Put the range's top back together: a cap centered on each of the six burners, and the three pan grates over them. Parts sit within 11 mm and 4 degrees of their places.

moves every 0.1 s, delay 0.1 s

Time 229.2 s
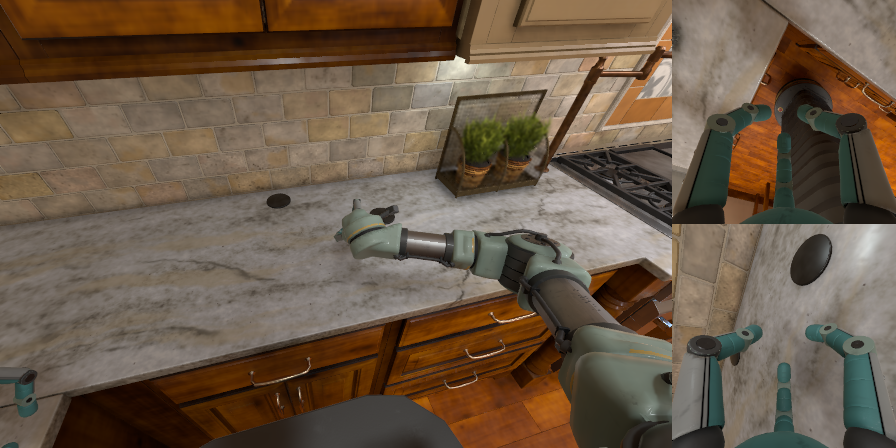C541 R515626396497557582502582443056t500464646i531518647m469518647e584587325 L391610275500600500528500596035t500526647i522488647m478487647e357548214 E486541

hold
hold
hold
hold
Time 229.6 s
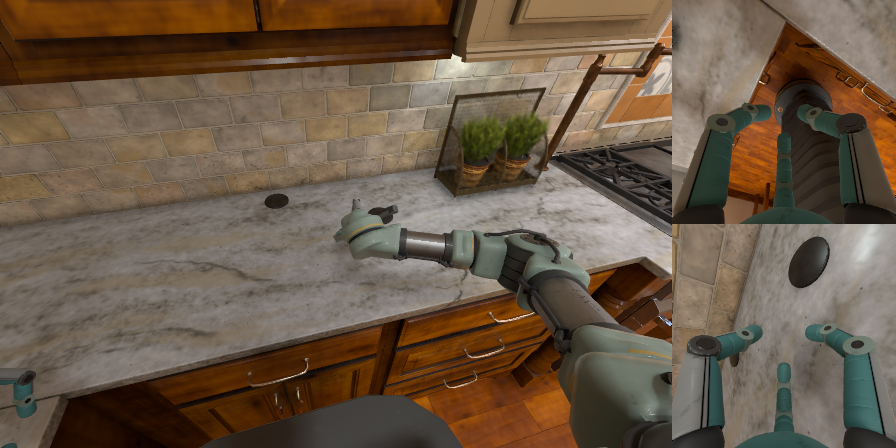C541 R513626396497557582502582443056t500464646i531518647m469518647e581587325 L390609274500600500528500596035t500526647i522488647m478487647e355549213 E486541

hold
hold
hold
R513499508500499500500
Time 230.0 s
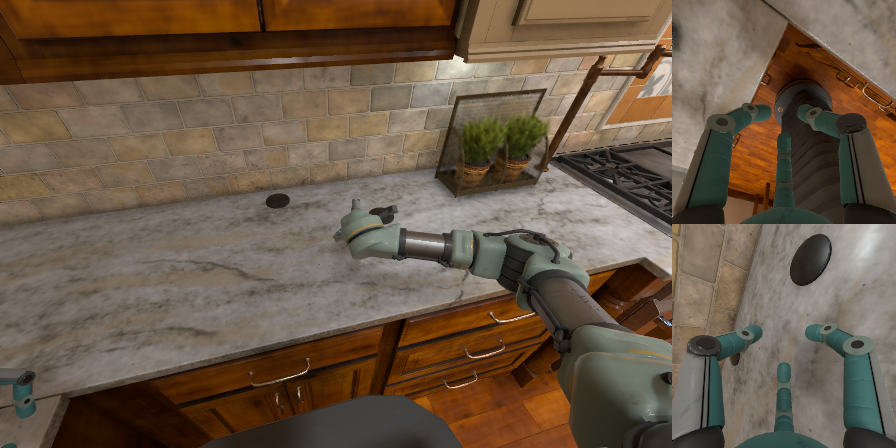C541 R514626396497557582502582443056t500464646i531518647m469518647e582587325 L390609274500600500528500596035t500526647i522488647m478487647e356549213 E486541

R523500518500498500500
R537500530500496500500
R544501536500495500500
R549501539500495500500
